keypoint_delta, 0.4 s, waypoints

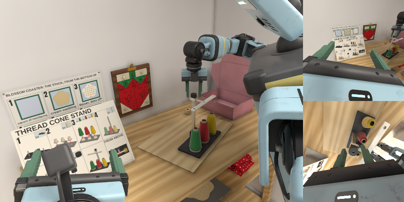R 172 371 894, 0 100 0, 99 0 -13, 44. L -141 215 273, -32 7 95, 92 27 29, 110. Base. Camera 633, -3 40 92, 100 8 0

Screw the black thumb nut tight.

R500501500516499448484499552 L500500500
